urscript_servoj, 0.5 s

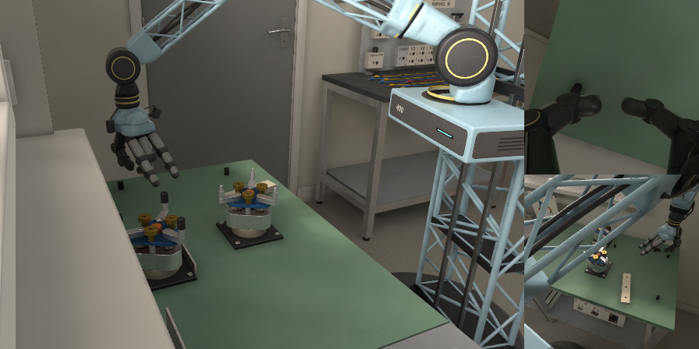R joints 28 61 27 73 -29 54 -124, 855 -181 69, -3 2 -100, -62 79 3, 22, tips 0 -24 158, 30 124 157, 0 22 160, -30 121 161. Torso joints 480. Base. Camera 792 1020 562, -21 -89 -40, -98 22 2
servoj([0.4909, 1.0727, 0.4742, 1.2693, -0.5063, 0.9485, -2.1595])
rq_move(218)
set_thumb([0.000, -0.024, 0.158])
set_index([0.030, 0.124, 0.157])
set_middle([0.000, 0.022, 0.160])
set_ring([-0.030, 0.121, 0.161])
set_torso([0.480])
set_base([0.000, 0.000, 0.0000])

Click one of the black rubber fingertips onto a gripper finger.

servoj([0.4690, 1.2028, 0.4496, 1.0475, -0.4859, 1.0014, -2.1429])
set_middle([0.000, 0.021, 0.160])
set_ring([-0.030, 0.125, 0.157])
set_base([0.000, 0.000, 0.0002])
